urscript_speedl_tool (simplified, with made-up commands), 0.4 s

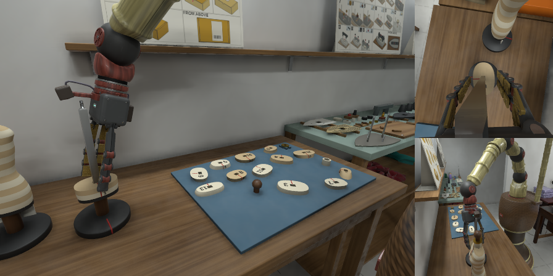R -238 239 413, -22 96 -18, -64 0 77, 69. Camera 355, 0 34 94, 100 -1 0

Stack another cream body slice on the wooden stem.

speedl(in_tool([0.052, -0.004, -0.172, 0.00, 0.00, 0.00]), a=5)
rq_move(122)
